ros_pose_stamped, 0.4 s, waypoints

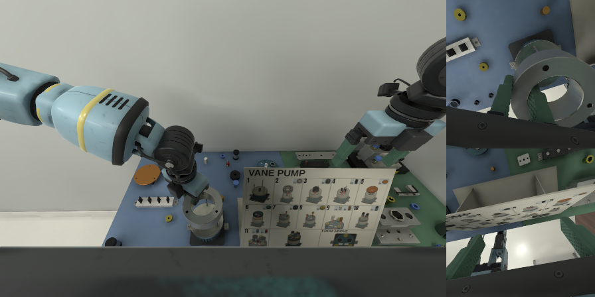R 334 -326 336, -1 0 -100, 1 -100 0, 110. L 320 94 180, -1 -1 -100, -54 -84 2, 23. Base. Head 0 46. Camera 95 0 621, 70 0 -72, 0 -100 0
right_pose: {position: {x: 0.3336, y: -0.3260, z: 0.3364}, orientation: {x: -1.000, y: -0.005, z: 0.003, w: 0.000}}
right_gripper: {position: 0.1100}
left_pose: {position: {x: 0.3196, y: 0.0944, z: 0.1804}, orientation: {x: 0.960, y: -0.281, z: -0.005, w: 0.008}}
left_gripper: {position: 0.0229}
base: {forward: 0.0000, left: 0.0000, turn_left: 0.000}
head: {pan: 0.000, tilt: 0.800}

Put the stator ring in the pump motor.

right_pose: {position: {x: 0.3332, y: -0.3260, z: 0.3365}, orientation: {x: -1.000, y: -0.005, z: 0.002, w: 0.000}}
left_pose: {position: {x: 0.3191, y: 0.0937, z: 0.1734}, orientation: {x: 0.960, y: -0.281, z: -0.007, w: 0.012}}
left_gripper: {position: 0.0000}
base: {forward: 0.0000, left: -0.0002, turn_left: 0.000}
